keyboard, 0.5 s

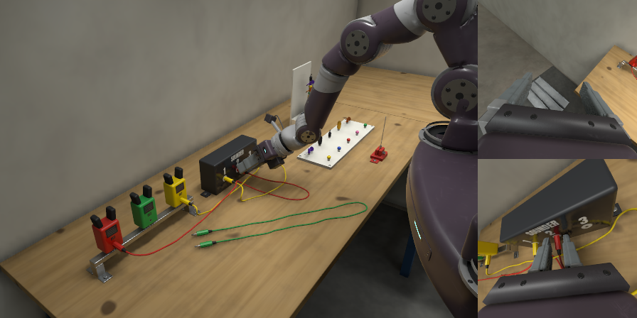R 7 569 958, -73 64 22, 56 39 73, 24. L 29 390 159, -85 53 1, 1 0 100, 94. Base. Camera 622, -1 49 87, 100 2 0

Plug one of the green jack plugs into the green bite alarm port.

R> d16 r36 s46 i2 q5 l2
